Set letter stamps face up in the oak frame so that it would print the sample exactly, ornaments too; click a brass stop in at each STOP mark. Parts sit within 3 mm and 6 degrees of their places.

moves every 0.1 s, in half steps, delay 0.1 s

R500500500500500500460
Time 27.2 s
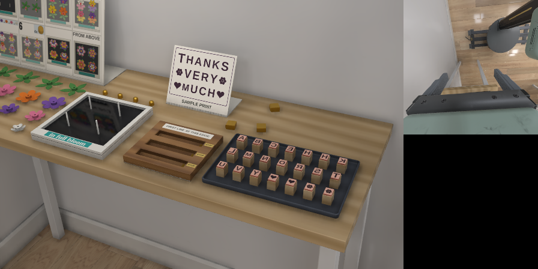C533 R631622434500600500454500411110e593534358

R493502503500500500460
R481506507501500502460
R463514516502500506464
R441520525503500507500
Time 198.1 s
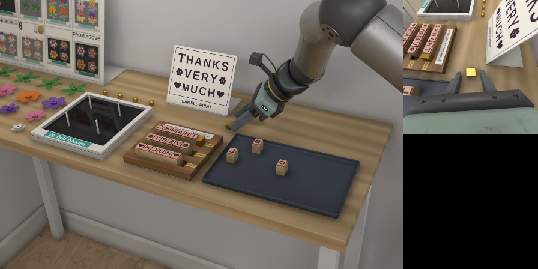C533 R513679523432571520528500596044e554580441

hold
R503500501500502500460
R501500502500502500460
R500500500500500500460
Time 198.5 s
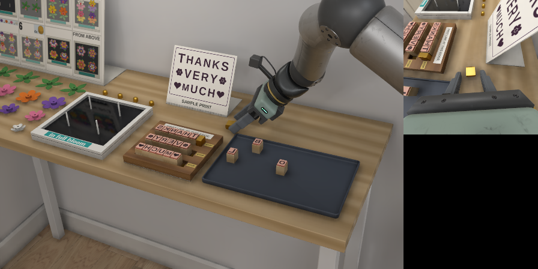C533 R513680523432571520529500596044e554581441

R499500498500500500479
hold
R500500500
hold
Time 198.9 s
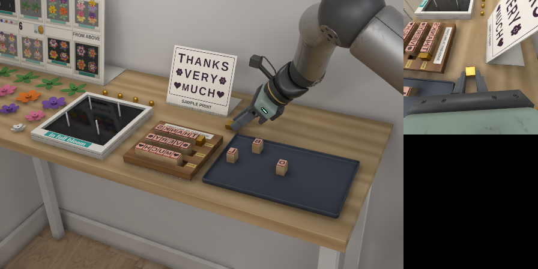C533 R513680523432571521529500596021e554581441

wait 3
R500486500
R500468500e502486489
R500442500500498500500e505472481
R499424498499496498500e513460478
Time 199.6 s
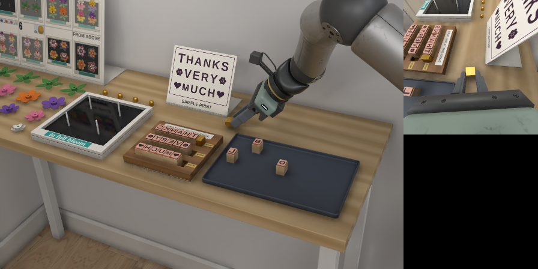C533 R513676523432571521529500596021e554579440

R497438493502486493500e510470481
R494466485503474486500
R491486482504468481500
R493496481504466481500
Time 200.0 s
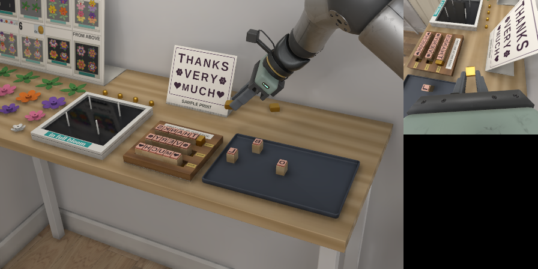C533 R512664522435574514518497598021e556573436

R493502481504466481500
R493502483504468481500
R493502483504468481500
R494502485502466482500
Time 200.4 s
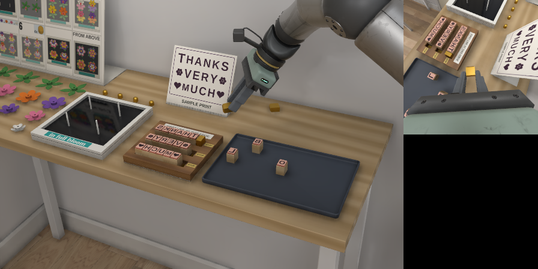C533 R511663517444583501492494599021e554575436

R496502484502466484500
R496502484504468483500e483520496
R493500483504468481500
R493500483504468481500
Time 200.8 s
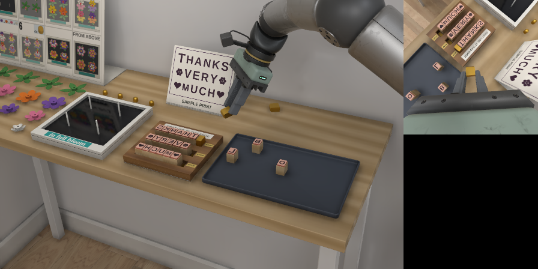C533 R510664514457590491466494594021e551579436

R496502484504468481500
R496500484504466481500
R495500487507466484500
R495500487510468487500
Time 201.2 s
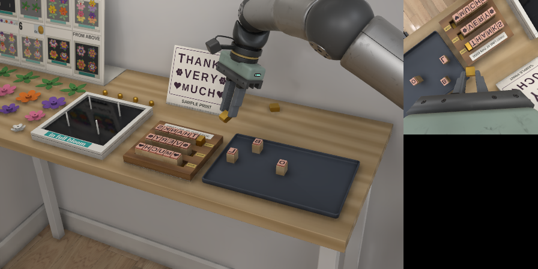C533 R508664510474595484442498582021e548584436

R493500488513468490500
R492500490516468492500
R492498490519468493500
R494498490519468493500
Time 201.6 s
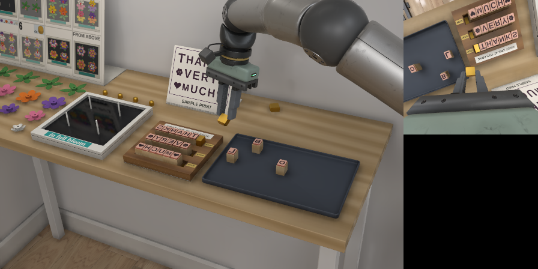C533 R507664508486598489424496564021e545584432

R494500490516466492500e484496465
R492500490516466492500
R492500490519468493500
R492498490519468493500
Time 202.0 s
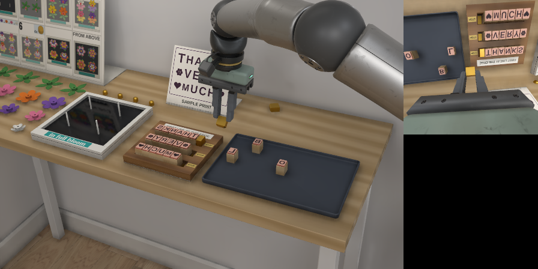C533 R505664505493600500409494542021e542582424

R492498490517468493500
R491498493517468493500
R492496490517468493500
R490498491519468493500
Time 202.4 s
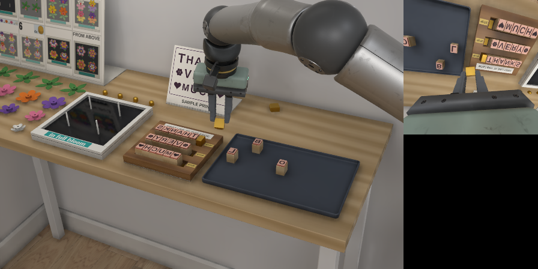C533 R504664504496599512402494517021e541579417

R490498491519468493500
R489498489518468495500
R487498490515468501500e506480470
R486498491516468507500e512474476
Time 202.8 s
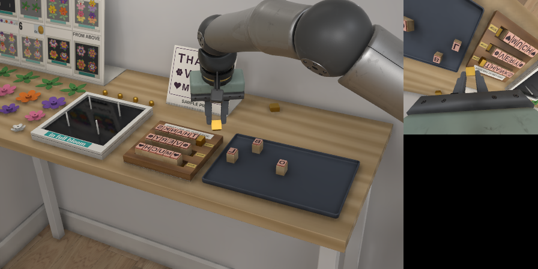C533 R501663501496597525400498491021e540576410

R486496491516466509500
R487496488516466509500
R485496489515468511500
R485496489515468511500
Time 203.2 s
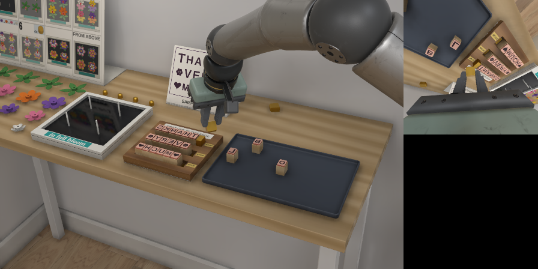C533 R499663499485593533405496468021e545569406

R485496489515468511500
R484498487515468511500
R486498486515466511500
R486496486514468509500
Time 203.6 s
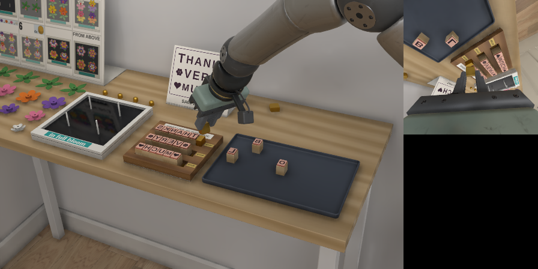C533 R495662496466586538419493442021e554560411

R487494488513470510500
R487498488512474508500
R490498491511476506500
R489498489509476507500
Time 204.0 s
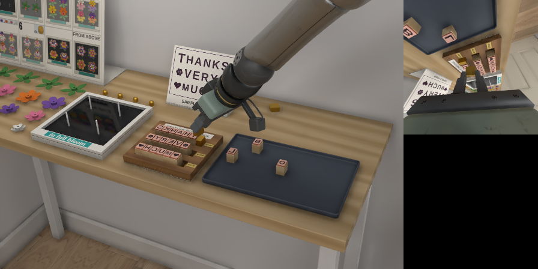C533 R492662494453579538432495426021e568554425

R490496491510476509500
R489508489510478509500
R487532490507480508500
R491544493504486505500
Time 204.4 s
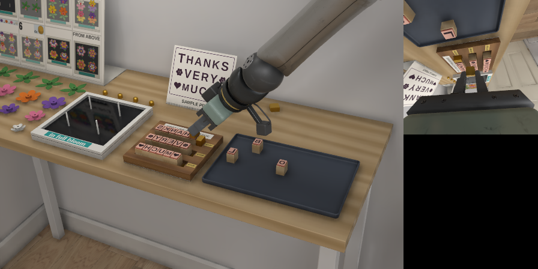C533 R490662492441573535448499415021e584557443

R495536498503494503500
R499524496
hold
R500504500
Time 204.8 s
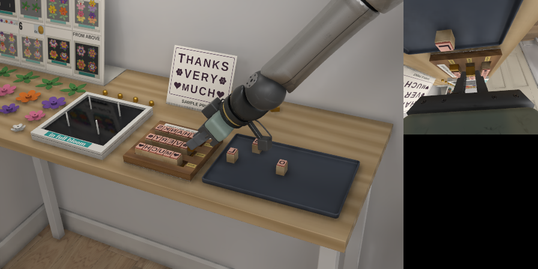C533 R489670491437570533454500411021e588565455

hold
hold
hold
R498502501
R496506501
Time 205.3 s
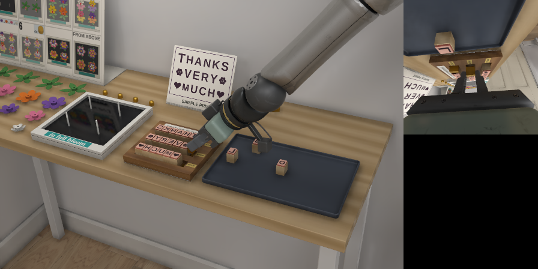C533 R489671491437571533454500411021e588566455

R496510501
R498512501
R500512500
R500512500
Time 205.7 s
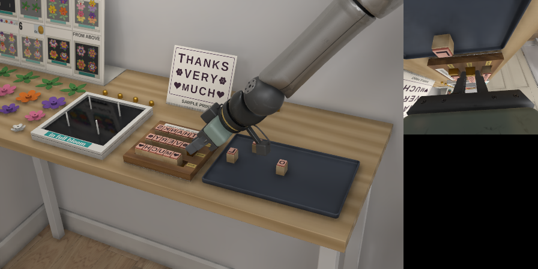C533 R488673491437571533454500411021e587567456

R500512500
R500514500
R500518500
R500520500
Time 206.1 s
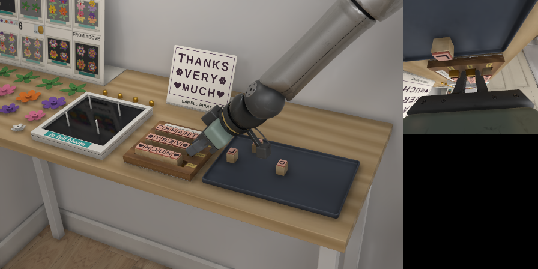C533 R488674491437570533454500411021e588569458

hold
hold
hold
R500510500
R500504500497500497514
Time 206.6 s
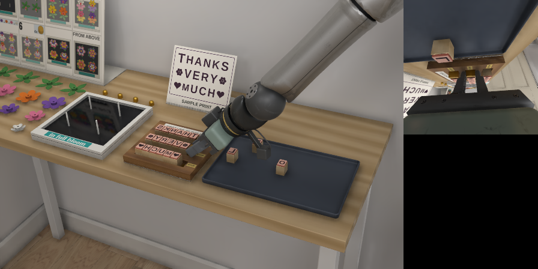C533 R488674491436569534454500411021e588570459

hold
hold
hold
hold
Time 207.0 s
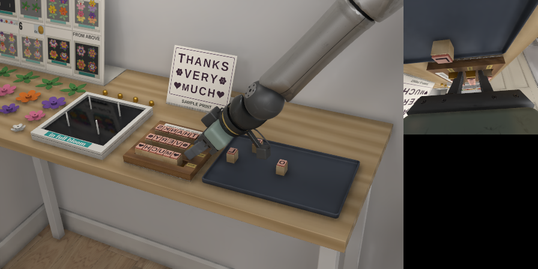C533 R488675491437571533454500411035e587569458

hold
R502486499
R506470498500500500509
R519450504497504499500
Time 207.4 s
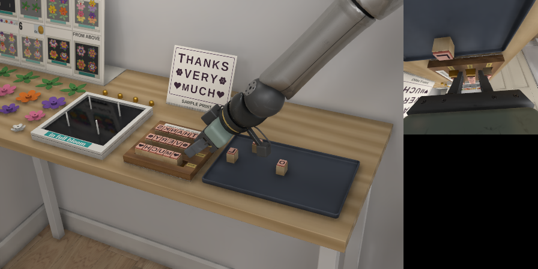C533 R488673491437571533454500411035e587568457

R532440516494510496500
R544460536491522493500
R551490553486530491500
R552502563486532491500
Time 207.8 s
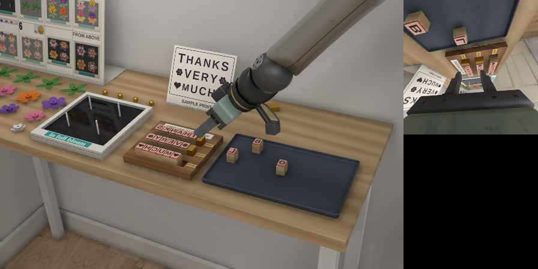C533 R496664496444575535443497418044e586557445

R554500563486532491500
R554498563486532491500
R554500563486534491500
R559502563485534489500
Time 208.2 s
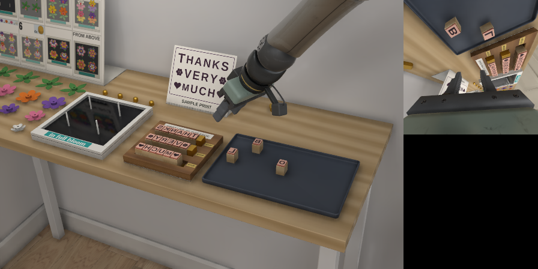C533 R508663510458583538425492435044e572555432

R559502563485534489500
R558502561487534488500
R558502561487534488500
R556502562485534489500
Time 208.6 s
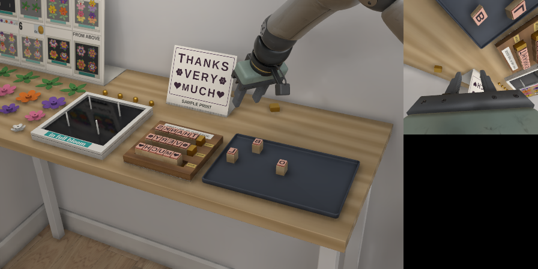C533 R521663524476590537410493457044e561562429

R556502562485534489500
R555502560486534491500
R554504556486532491500
R543526545488526492500
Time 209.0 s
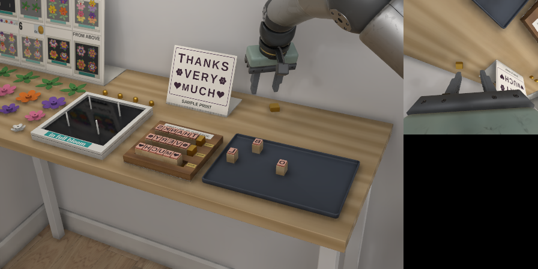C533 R533664538492595530402497483044e556573436

R529548532493518494500
R515546518497508497500
R504532505
R500516500
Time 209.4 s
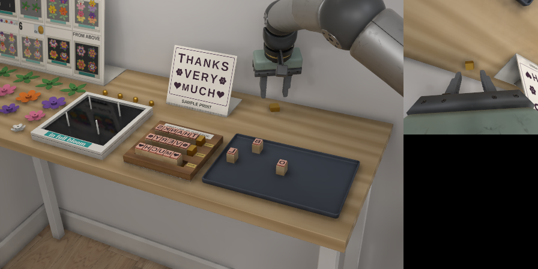C533 R539672544499597525400500494044e555583445

hold
R500502500
hold
hold
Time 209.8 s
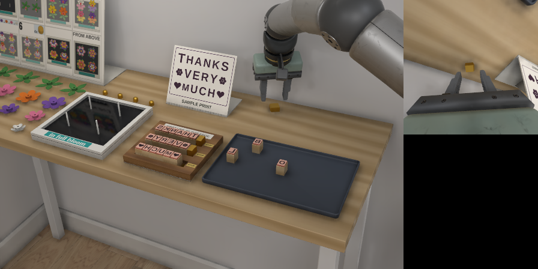C533 R539674544499597526400500494044e555584445

hold
R500506500
R500514500500502500500
R500522500
R500528500
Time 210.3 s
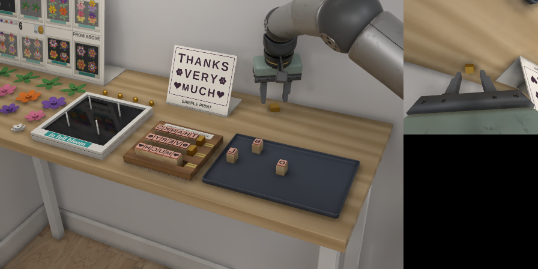C533 R539676544499597526400500495044e555585446

R502524499
R502514499
R500506500
R500504500
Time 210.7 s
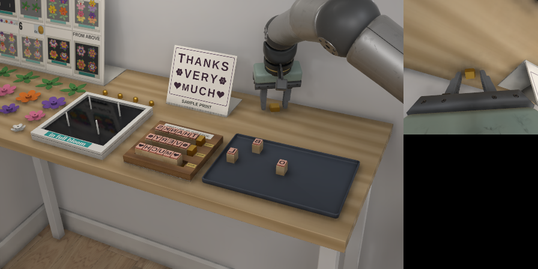C533 R539680543499597526400500495044e554587447

hold
R500500500501500502460
R500500500501500502460
R502500499500500500464
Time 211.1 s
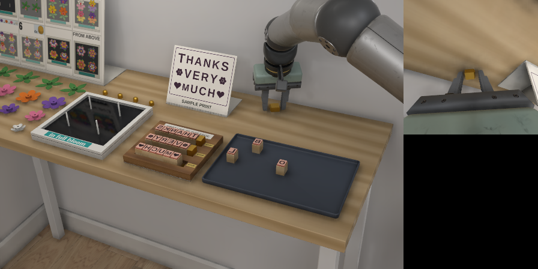C533 R539680544498597526400499495023e554587447

R500500500
hold
hold
R500488500
R500474496
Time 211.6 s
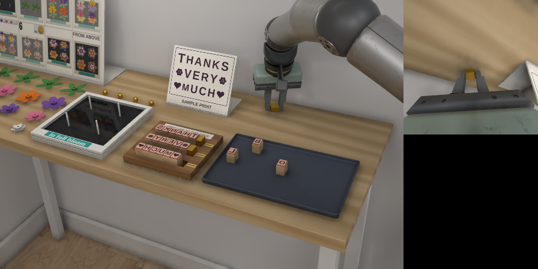C533 R539680543498597526400500495023e554587447

R498462473500494500500
R497456448500488500500e497446454
R497450426500482500500
R497452415499480498500
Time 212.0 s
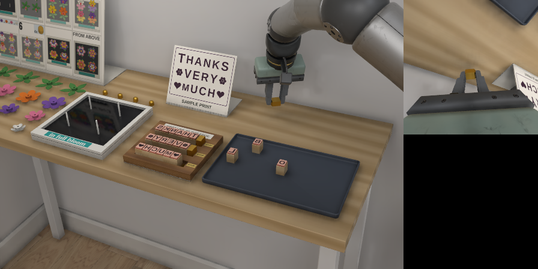C533 R539671535496596526401499488023e555579441

R495452410499480498500
R494454408499480498500
R496454407499478498500
R499460408498476501500
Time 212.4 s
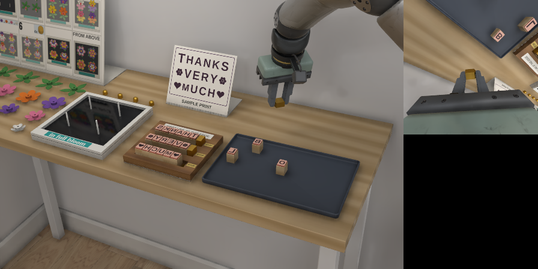C533 R538661515493596526404500472023e559562425

R504480406498474501500
R513506405499470498500
R519534411499468498500
R526554423498468501500e533478496
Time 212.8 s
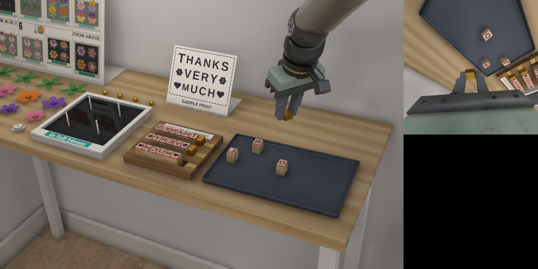C533 R540659494488596523412500452023e569549413

R529564431498470501500
R527562436500472500500
R519556454500478500500
R511546474500488500500
